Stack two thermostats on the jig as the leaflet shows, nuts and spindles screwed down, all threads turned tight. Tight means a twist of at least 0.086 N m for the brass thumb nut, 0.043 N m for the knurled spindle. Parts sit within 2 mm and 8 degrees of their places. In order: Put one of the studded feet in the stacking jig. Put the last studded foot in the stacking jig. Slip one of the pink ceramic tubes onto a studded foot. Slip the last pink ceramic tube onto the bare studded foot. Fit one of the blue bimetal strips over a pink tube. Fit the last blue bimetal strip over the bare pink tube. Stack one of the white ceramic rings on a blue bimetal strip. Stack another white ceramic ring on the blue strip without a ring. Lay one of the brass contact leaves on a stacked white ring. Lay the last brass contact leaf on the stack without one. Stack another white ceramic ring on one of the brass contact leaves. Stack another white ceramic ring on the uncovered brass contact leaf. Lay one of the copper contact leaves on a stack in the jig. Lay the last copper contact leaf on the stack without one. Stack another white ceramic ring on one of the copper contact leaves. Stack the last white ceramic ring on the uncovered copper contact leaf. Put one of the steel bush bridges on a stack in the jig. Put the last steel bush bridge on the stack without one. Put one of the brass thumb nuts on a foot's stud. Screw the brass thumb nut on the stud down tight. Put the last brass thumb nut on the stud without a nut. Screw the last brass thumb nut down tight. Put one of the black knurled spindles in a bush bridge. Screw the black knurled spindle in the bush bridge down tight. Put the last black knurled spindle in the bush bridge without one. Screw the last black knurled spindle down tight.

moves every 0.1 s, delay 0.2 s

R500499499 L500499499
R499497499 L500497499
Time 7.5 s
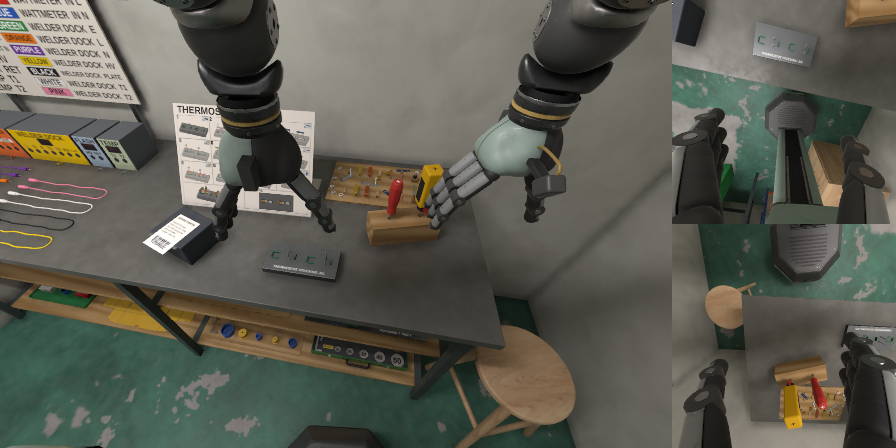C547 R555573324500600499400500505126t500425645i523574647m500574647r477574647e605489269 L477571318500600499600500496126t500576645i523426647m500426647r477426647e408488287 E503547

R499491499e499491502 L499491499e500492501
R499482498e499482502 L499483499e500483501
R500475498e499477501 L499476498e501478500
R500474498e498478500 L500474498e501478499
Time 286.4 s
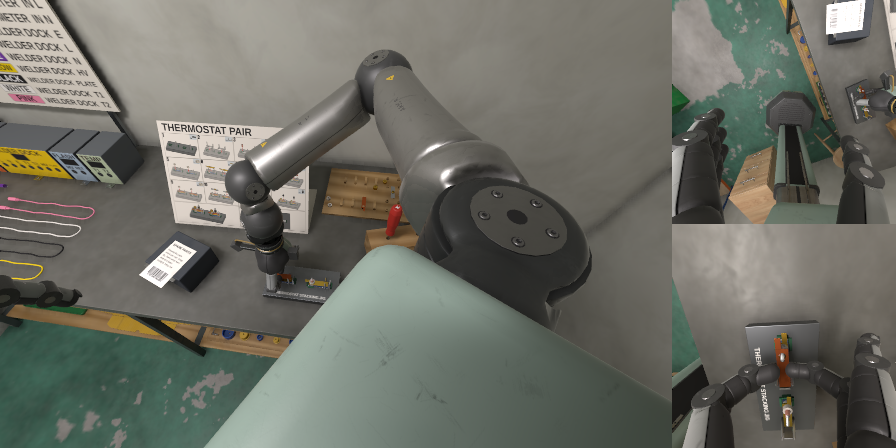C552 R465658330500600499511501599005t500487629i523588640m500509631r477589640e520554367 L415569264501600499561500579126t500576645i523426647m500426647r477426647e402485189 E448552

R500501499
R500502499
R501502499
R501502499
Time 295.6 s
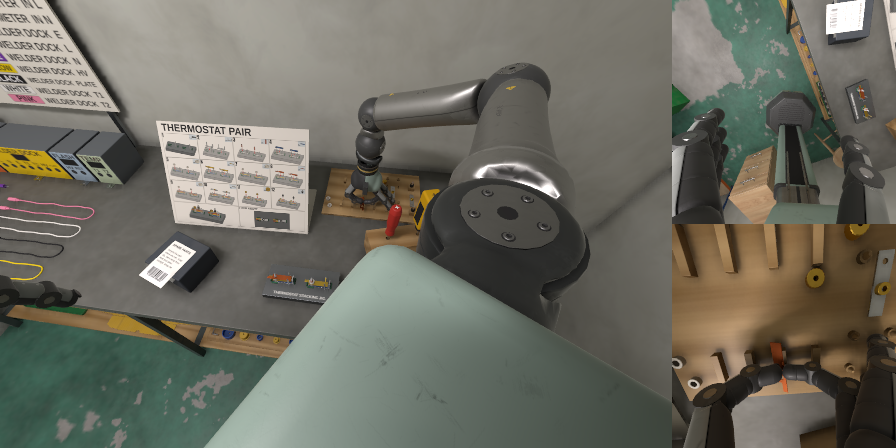C552 R522665398501600500599499486000t500489628i523591638m500506629r477592638e571556358 L415569264501600499561500579126t500576645i523426647m500426647r477426647e402486189 E448552

hold
Rm500498499
Rr500499501
Rm500497499
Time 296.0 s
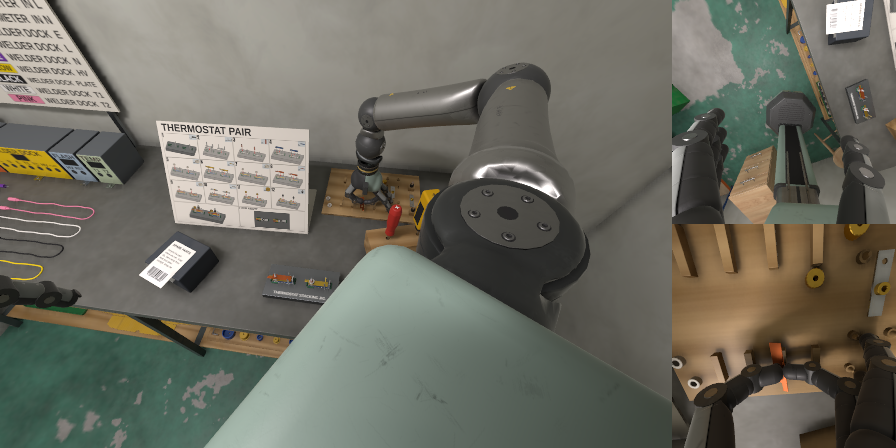C552 R522665398501600500599499486000t500490627i523587640m500506630r477587640e571556358 L415569264501600499561500579126t500576645i523426647m500426647r477426647e402486189 E448552

hold
hold
Ri500501500m500499499r500501499
Rt500497501i500507496m500504500r500505497
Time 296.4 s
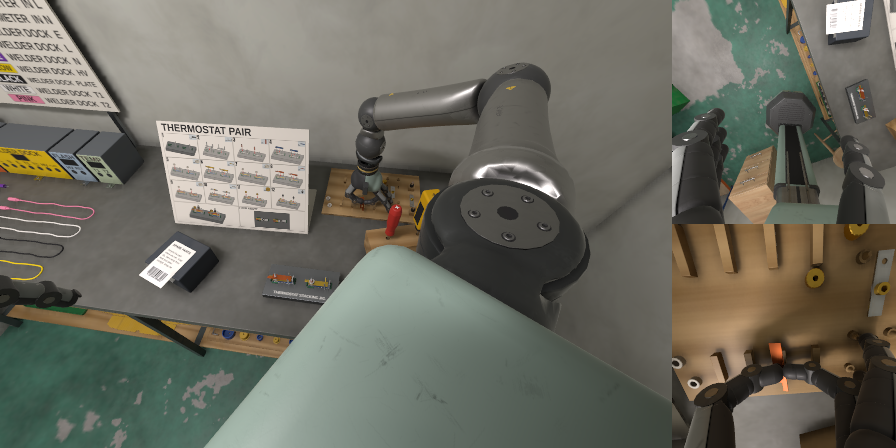C552 R522665398501600500599499486000t500490628i523587640m500506630r477587640e571556358 L415569264501600499561500579126t500576645i523426647m500426647r477426647e402486189 E448552

Rt500492502i500513491m500509501r500513491
Rt500491501i500513490m500510501r500513491
Rt500491502r500510492
Rt500496501i500505496m500504500
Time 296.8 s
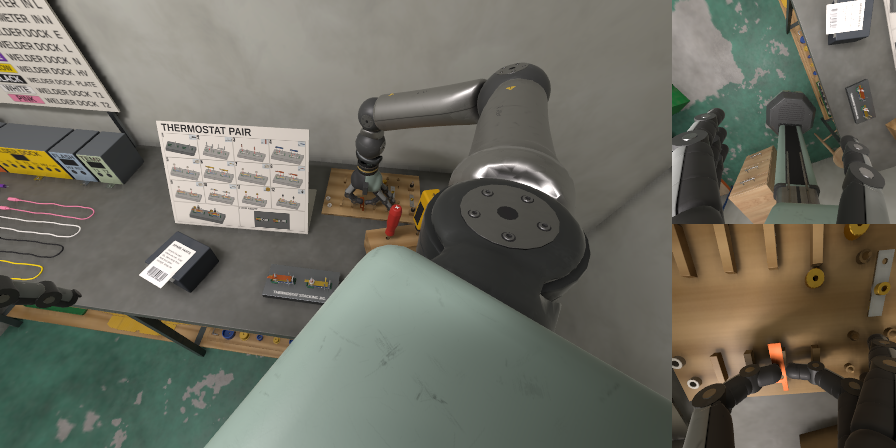C552 R522665398501600500599499486007t500487628i523596635m500511630r477596635e571556358 L415569264501600499561500579126t500576645i523426647m500426647r477426647e402486189 E448552

hold
Rr500502498
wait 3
R501496499
R501493499
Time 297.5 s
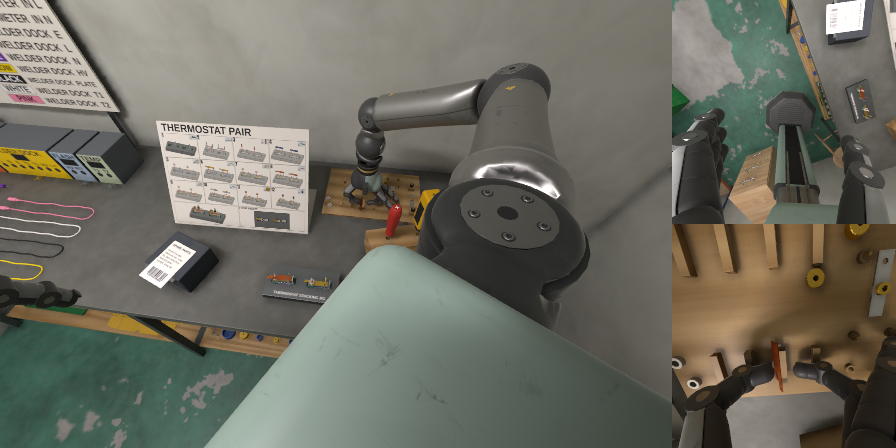C552 R522665398501600500599499486018t500481629i523603629m500517631r477601631e571556358 L415569264501600499561500579126t500576645i523426647m500426647r477426647e402486189 E448552

R500490499
R500489499
R500491498
R500495498
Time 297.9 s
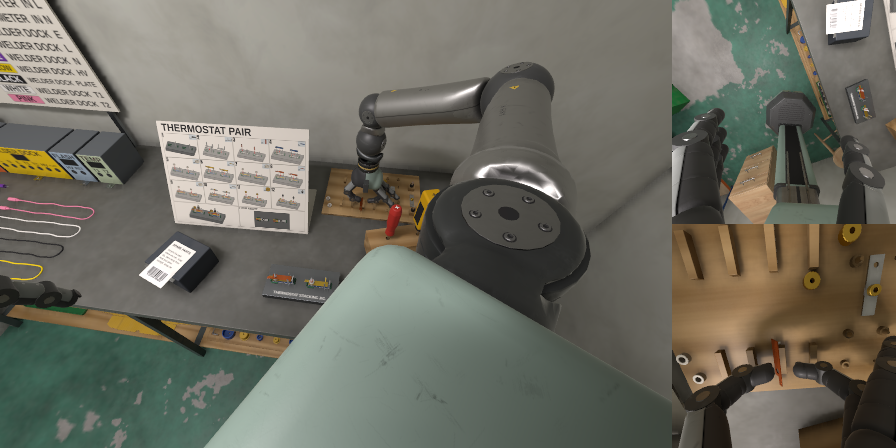C552 R522662398501600500599499486018t500481629i523603629m500517631r477601631e572555358 L415569264501600499561500579126t500576645i523426647m500426647r477426647e402486189 E448552

R500497499
hold
hold
hold
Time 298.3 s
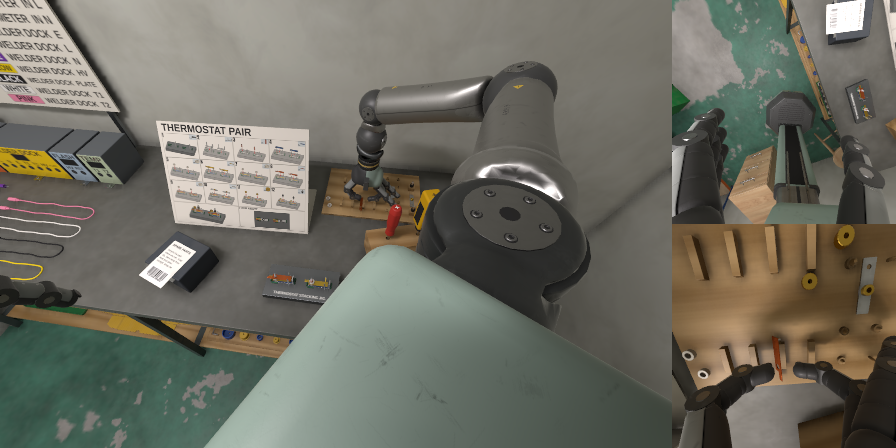C552 R522660398501600500599499486018t500481629i523603629m500517631r477601631e573555357 L415569264501600499561500579126t500576645i523426647m500426647r477426647e402486189 E448552

hold
R500496498t500497500m500503500
R500491498t500494500m500507500
R499482499500503499500t500490501m500510500
R496475498500508499500t500489501m500511500
R489475496499519497500t500488502m500511502
